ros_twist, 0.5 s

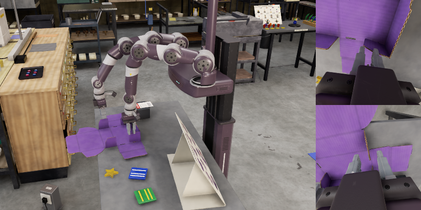R 545 -195 97, -7 0 -100, 5 -100 0, 40. L 413 19 78, 1 -1 -100, -100 -5 -1, 19. Base. Camera 693 1549 1026, -25 -86 -45, -96 28 -1

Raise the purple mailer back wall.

right_twist: {linear: {x: -0.004, y: 0.000, z: -0.072}, angular: {x: -0.01, y: -0.05, z: 0.00}}
right_gripper: {position: 0.030}
left_twist: {linear: {x: 0.000, y: 0.000, z: 0.000}, angular: {x: 0.00, y: 0.00, z: 0.00}}
left_gripper: {position: 0.019}
cmd_vel: {linear: {x: 0.000, y: 0.000}, angular: {z: 0.000}}
